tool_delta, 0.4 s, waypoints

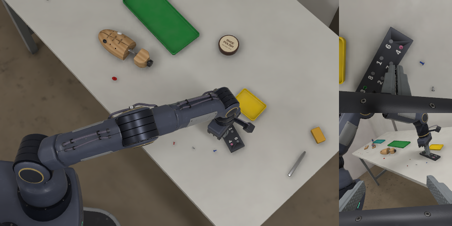R -30 1487 146, -7 28 96, 97 25 0, 110. L 140 1722 605, 6 100 -5, -62 0 -78, 2. Camera 1767, -2 93 36, 100 2 0

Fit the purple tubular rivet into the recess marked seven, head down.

R500499500500500500500 L509495504501467508501
